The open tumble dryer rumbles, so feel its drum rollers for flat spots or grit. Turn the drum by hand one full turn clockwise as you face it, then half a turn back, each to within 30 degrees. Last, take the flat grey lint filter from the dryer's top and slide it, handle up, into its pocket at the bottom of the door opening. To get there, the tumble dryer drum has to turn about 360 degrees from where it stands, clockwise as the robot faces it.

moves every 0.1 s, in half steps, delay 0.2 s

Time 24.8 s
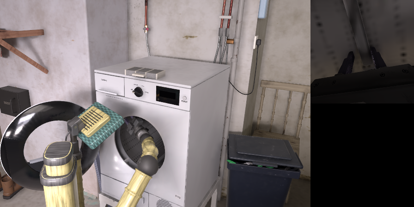C520 R457655639444451567453585523045e493677523

R587426449531508556500
R596438445530508557500
R601454442530508557500
R603468441531508554500
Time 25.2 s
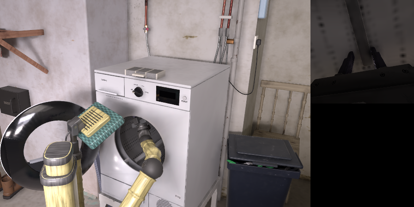C520 R477635627480416551423545544045e500680520

R585484450524508546500
R560494464518506533500
R527498482510502515500
R506500495
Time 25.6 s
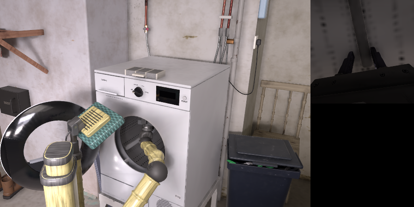C520 R496631616514407534416508554044e504683520

R499498498
R498498501500500500500
hold
R493500503499500498500
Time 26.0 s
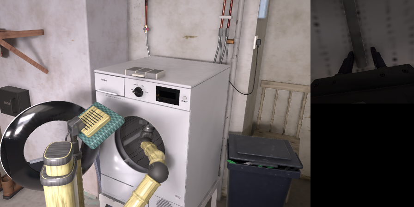C520 R497631616516407533416505554044e505684520

R472500516494498487500
R446502531487494473500
R417512549478492459500
R401524557471492450500
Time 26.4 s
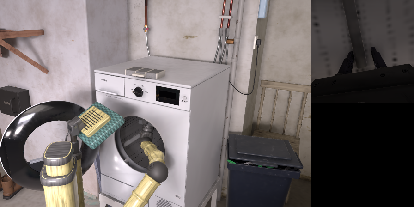C520 R492631619507408538416515553045e503683520

R398540560469492446500
R403552556471492445500
R413566551469492446500
R420576545469492446500
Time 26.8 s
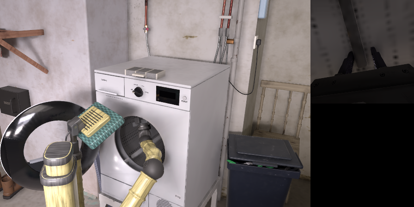C520 R471639631470422555428557540045e498679521

R431586540470494448500
R440594536470494448500
R450602529470494448500
R461606521472494447500
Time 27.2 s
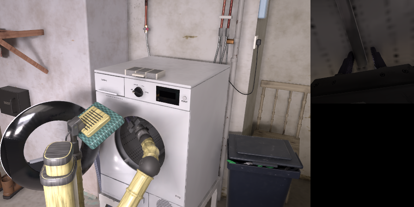C520 R455658641441456567457588520045e494677523

R473612513472494447500
R484616508470494448500
R496618500470494448500
R505614493470496448500
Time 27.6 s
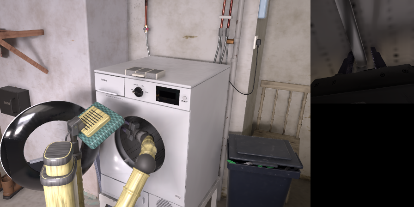C520 R449683644428497570495600498044e488676526

R520614486468496447500
R531612481468494447500
R542606473468494449500
R552600466468496447500
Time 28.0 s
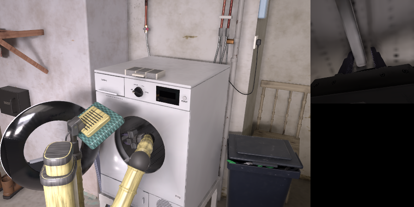C520 R453707641434541563534591476045e482674528

R563590461469496446500
R571580454469496446500
R582570449467496445500
R589558446468498447500
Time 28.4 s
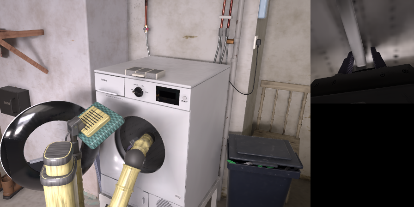C520 R465725634453573549563567461045e477673530

R593544444469498446500
R594532441471496445500
R577516452476498456500
R554506465483498468500
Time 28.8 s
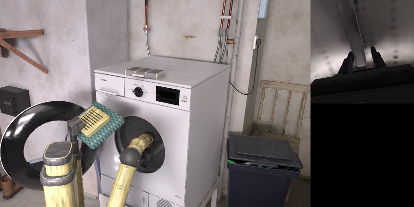C520 R487738621493596526584520450045e470671531

R528502484490498485500
R506500495497500495500
R500500500
hold
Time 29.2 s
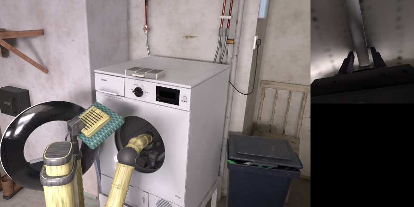C520 R495739616507598517586503449044e469671532

R500498500500500500540
R496488500498498501540
R493474499500500500540
R496450502507502492540
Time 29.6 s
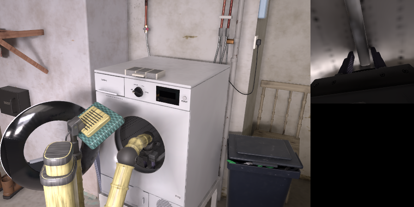C520 R494738616507598517586503450044e468671532

R504430503513504480540
R514440502523506465540
R524462499531506454538
R520472481536498456500
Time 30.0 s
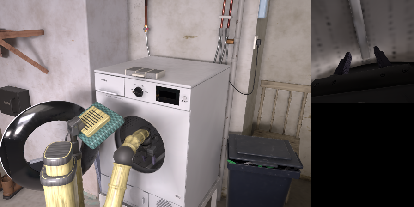C520 R496726616522594527585495447081e462666525

R509476460537488462500
R487472431532480474500
R465470413523476482500
R452470401513478489500
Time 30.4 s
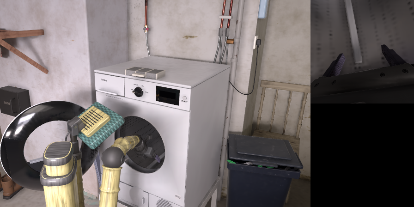C520 R497720608543574552586485451097e452658504

R444482398502480495500
R441496395487484504500e477502393
R444508398474488510500e491506413
R453514416472490511500e500506440
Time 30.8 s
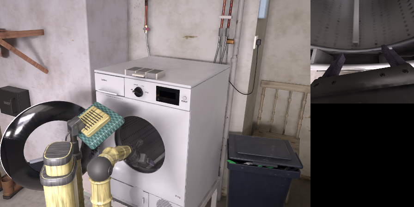C520 R485716585537571560591483463097e445656477

R466516439475492512500
R482510467484494508500
R493502490493498503500
hold
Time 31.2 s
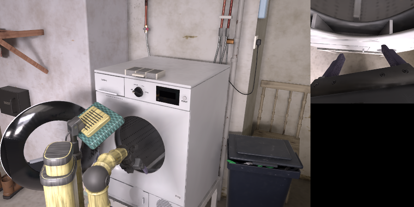C520 R478718572529582550595484472097e445657468

hold
hold
R498496501
R500486500e500486500
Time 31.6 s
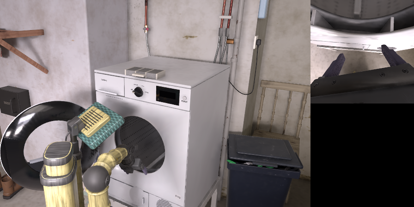C520 R478719571528583549595484472097e445657468

R500474500e500472500
R500466500e500462500
R500460500e500460500
R500452500e500460500
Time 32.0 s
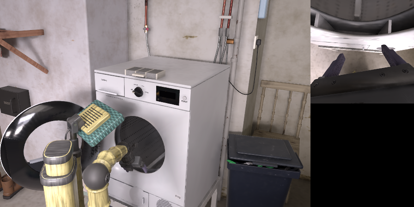C520 R478713571528583549595484472097e445652468

R500450500e499460498
R500456500e500460500
R500460500e500460500
R500460500e500460500
